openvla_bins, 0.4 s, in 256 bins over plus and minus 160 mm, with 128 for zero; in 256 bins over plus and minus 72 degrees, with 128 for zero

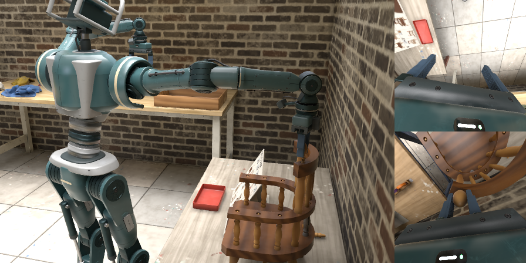R 320 59 1143, 0 95 32, 53 -27 81, 29. L -281 -324 1891, 0 95 32, -83 -18 53, 110. Base. Camera 965, 0 -95 -32

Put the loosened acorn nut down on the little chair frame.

84 110 170 127 123 125 0 128 128 128 128 128 128 255 128 128 128
